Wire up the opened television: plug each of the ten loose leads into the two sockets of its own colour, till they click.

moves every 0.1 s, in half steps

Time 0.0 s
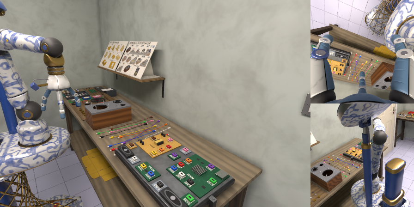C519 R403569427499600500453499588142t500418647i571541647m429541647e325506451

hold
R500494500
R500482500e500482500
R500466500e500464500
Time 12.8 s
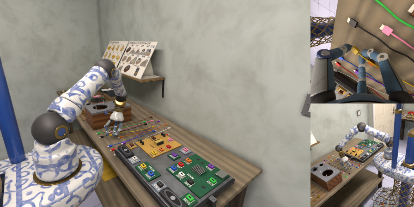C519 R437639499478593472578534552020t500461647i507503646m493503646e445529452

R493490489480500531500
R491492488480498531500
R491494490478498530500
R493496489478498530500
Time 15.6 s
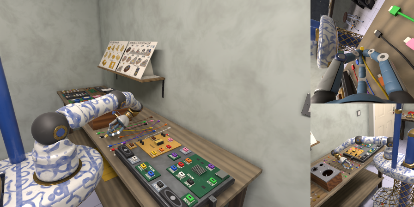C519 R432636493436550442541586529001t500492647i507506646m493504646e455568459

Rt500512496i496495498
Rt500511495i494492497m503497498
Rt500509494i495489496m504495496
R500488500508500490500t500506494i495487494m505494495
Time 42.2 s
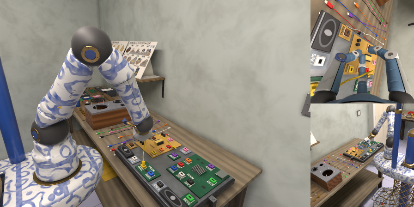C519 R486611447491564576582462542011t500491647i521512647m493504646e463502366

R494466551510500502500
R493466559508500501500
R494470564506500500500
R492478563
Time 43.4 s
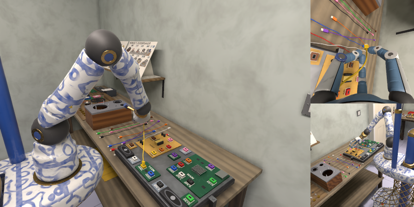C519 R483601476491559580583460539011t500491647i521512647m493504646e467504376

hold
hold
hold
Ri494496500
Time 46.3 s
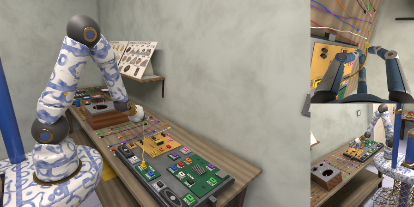C519 R486602476531561573568432528011t500491647i521512647m493504646e447493394

R500500500495506490500e478494526
R499500502497506490500e472494530
R499504502496506492500e467496537
R500508500495506492500e457498548
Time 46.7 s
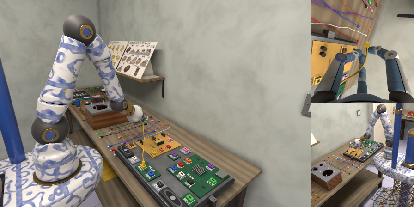C519 R486602476538561569565429527011t500491647i521512647m493504646e442492401

R500500500495506490500e444496554
R497498501497506490500e440500555
R498506499496506492500e440506561
R499502502496506492500e431512562
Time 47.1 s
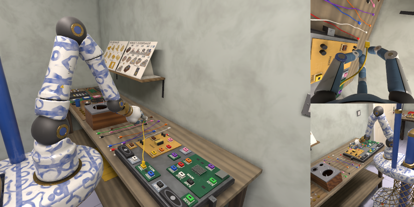C519 R486603476545560566561425527011t500491647i521512647m493504646e430492413

R501498504495508490500e410520572
R499498502493510485500e383538587
R501498504492510480500e367558590
R501498504492512480500e366574581
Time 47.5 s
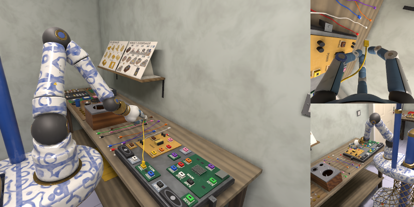C519 R487602476556557560554420527011t500491647i521512647m493504646e407499429

R501498503492512480500e372586571
R501500503492512482500e380596561
R503504503489514479500e376618553
R505504504484518473500e376640542
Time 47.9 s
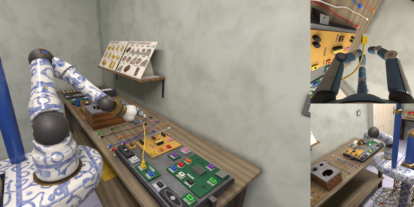C519 R488602477569552550543414528011t500491647i521512647m493504646e381520442

R504502501489516477500
hold
R499502496504496508500e510494502
R495500496511484523500
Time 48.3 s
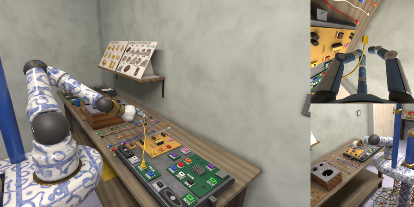C519 R488602477572550548542414528011t500491647i521512647m494504646e371532445

R495498496519476537500
R498498493523470547500
R500498494524468551500
R497496497521468552500
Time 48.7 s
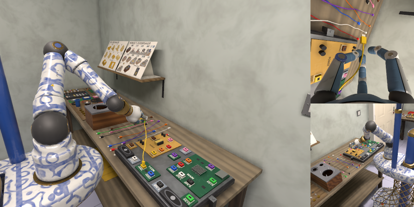C519 R486602477540560569564428526011t500491647i521512647m494504646e397512443

R497494497518468556500
R498494495516466557500
R498496495511470551500
R494498494508476543500
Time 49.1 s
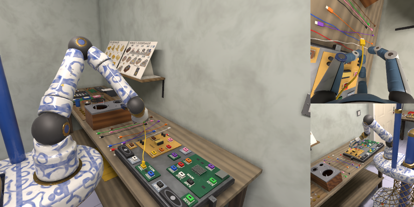C519 R484602476500560580581453536011t500491647i521512647m494504646e425507439

R493498495505484527500
R499498497502492511500
hold
hold
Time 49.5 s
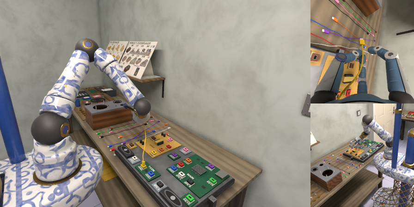C519 R483601476490559580583460539011t500491647i521512647m494504646e432508439

hold
hold
Ri497498500
R500500500i494496500
hold
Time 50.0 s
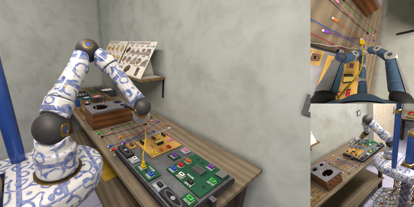C519 R483601476490559580582459539009t500491647i519511647m494504646e432509439

hold
Ri498499500
hold
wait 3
R497500501495494513500
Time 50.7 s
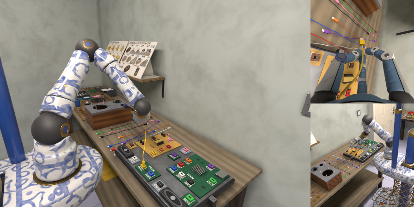C519 R483601476491559580582459539006t500491647i515509647m494504646e432509439

R497498501489486526500
R497500501483480534500e533526514
R496500501482478538500
R496500499481482536500
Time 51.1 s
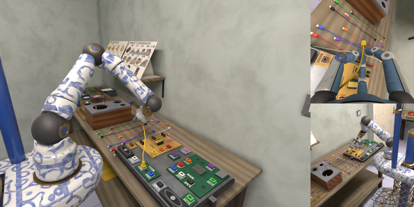C519 R481601476466562571583485554006t500491647i515509647m494504646e439513442

R496500499483486528500
R497496508490490516500
R496494516499498504500
R500494511509506488500
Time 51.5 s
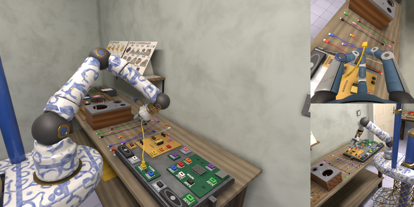C519 R480601478453562563580500560006t500491647i515509647m494504646e443516443

R503496503515514476500e470478494
R504498499519518466500
R504500499520520463500
R503500499517520464500
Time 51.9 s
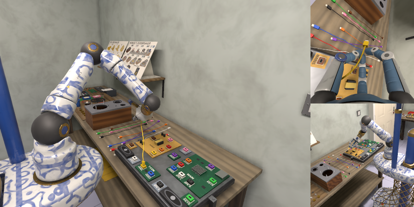C519 R482601478472562574584478550006t500491647i515509647m494504646e435510440

R503500499513516471500
R503500499506510483500e479494499
hold
hold
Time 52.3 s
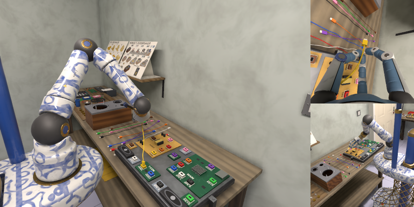C519 R483601478491559580582459539006t500491647i515509647m494504646e431508439

hold
hold
hold
R498500510500490500500
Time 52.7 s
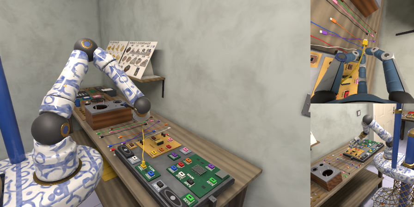C519 R483601478491559580583459539006t500491647i515509647m494504646e431508439

R499502521500480500500
R500504523500474500500
R499504519500474500500
R499502515500482500500
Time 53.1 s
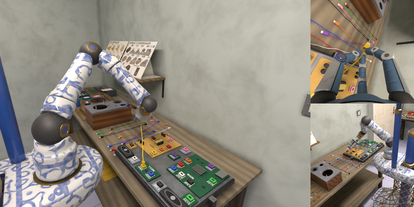C519 R482601483477559577574460553006t500491647i515509647m494504646e435512442

R498500512500490500500
hold
hold
R503500492i502501501
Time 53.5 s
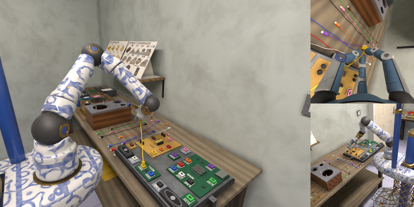C519 R482601484473559576572460557005t500491647i514508646m494504646e436513443

R503500486i503502501
R502500488i502501501
R499500496i500501500
Ri499499500
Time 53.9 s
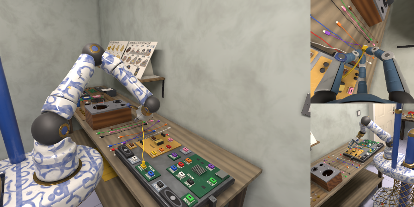C519 R482601482473559576572460556007t500491647i516509647m494504646e437513442

hold
hold
hold
hold
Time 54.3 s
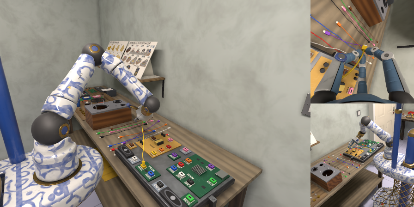C519 R482601482473559576572460556006t500491647i515509647m494504646e437513442

Ri496498501
hold
hold
Ri494497499
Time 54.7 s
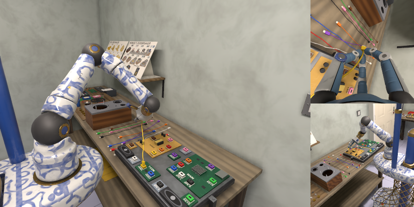C519 R482601482473559576572460556004t500491647i512507648m494504646e437513442

hold
Ri495497498
Ri493495497
Ri495497498
